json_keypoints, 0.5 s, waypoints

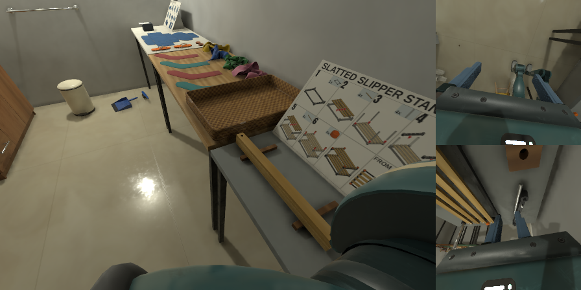R -50 -744 961, -50 12 -86, 2 -99 -15, 28. L 399 318 1007, 0 0 -100, 0 -100 0, 110. Base. Camera 105 -36 1271, 67 -32 -67, -43 -90 0
{"right": {"points": [9.6, -758.6, 1064.1, -50.7, -720.2, 964.8, -49.9, -767.3, 957.5]}, "left": {"points": [399.4, 318.6, 1127.0, 399.4, 253.5, 1007.0, 399.2, 383.5, 1006.9]}, "base": [0.0, 0.0, 0.000]}

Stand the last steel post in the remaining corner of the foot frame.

{"right": {"points": [-27.0, -786.7, 1002.9, -89.3, -747.4, 905.2, -99.9, -793.9, 904.9]}, "left": {"points": [399.4, 318.5, 1126.9, 399.4, 253.4, 1006.9, 399.2, 383.4, 1006.9]}}
